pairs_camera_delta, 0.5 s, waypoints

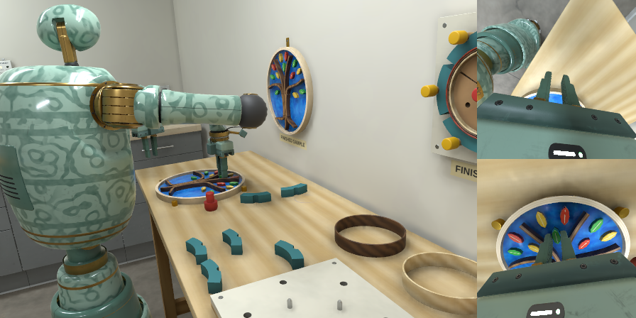R -55 51 1297, 7 96 26, 48 19 -86, 17. L -327 -21 1393, 8 96 27, 70 -24 67, 21. Base. Camera 416, -8 -96 -26

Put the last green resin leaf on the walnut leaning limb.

R: position x=-3 y=-75 z=-77 grip=+45 | L: position x=+0 y=+0 z=+0 | base forward=+0 left=+0 turn_left=+0.0
